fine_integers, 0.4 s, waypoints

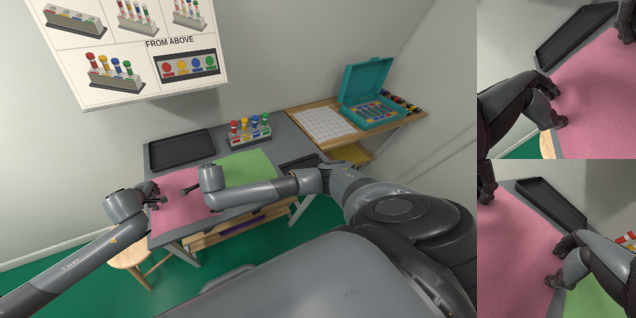R 491 -39 817, 0 0 -100, 100 -3 0, 48, tips 17 15 124, 26 79 125, 6 79 124, -13 40 67. L 495 164 817, 0 1 -100, -100 2 0, 47, tips 17 -15 124, 26 -79 125, 6 -79 125, -13 -40 67. Base. Head -22 51. Camera 117 -29 1411, 58 -24 -78, -37 -93 0
49079,-3875,81667,-22547,-21840,-53,4763,1673,1469,12380,2647,7901,12468,560,7864,12434,-1312,4049,6681,49543,16352,81673,-21893,22355,95,4707,1692,-1536,12392,2646,-7892,12494,560,-7892,12469,-1309,-4016,6704,0,0,0,-3840,8919

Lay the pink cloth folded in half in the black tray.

48712,-3945,81403,-22520,-21859,26,2686,1660,2299,12351,2498,6182,12476,560,7605,12485,-1319,4048,6691,49113,16373,81325,-21807,22426,77,1941,1664,-2867,12403,2506,-6228,12494,560,-6198,12484,-1311,-4016,6715,-9,0,-1,-3837,8918
